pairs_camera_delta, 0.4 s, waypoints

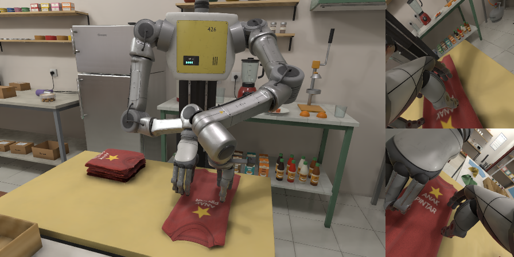R -14 187 793, -2 95 31, -27 29 -92, 60, tips 12 13 134, 25 89 135, 7 89 135, -11 89 131. L 105 199 761, -2 95 31, -27 29 -92, 59, tips 12 -13 134, 25 -88 136, 6 -88 135, -11 -89 131. Base. Camera 472, 2 -95 -31

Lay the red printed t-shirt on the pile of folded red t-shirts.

R: position x=+0 y=+22 z=+9 rotation rx=-0.1 ry=+0.1 rz=-0.1 grip=+1 thumb thumb_x=+0 thumb_y=+0 thumb_z=+0 index index_x=+0 index_y=+0 index_z=+0 middle middle_x=+0 middle_y=+0 middle_z=+0 ring ring_x=+0 ring_y=+0 ring_z=+0 | L: position x=-1 y=+23 z=+8 rotation rx=-0.3 ry=+0.1 rz=+0.0 thumb thumb_x=+0 thumb_y=+0 thumb_z=+0 index index_x=+0 index_y=+0 index_z=+0 middle middle_x=+0 middle_y=+0 middle_z=+0 ring ring_x=+0 ring_y=+0 ring_z=+0
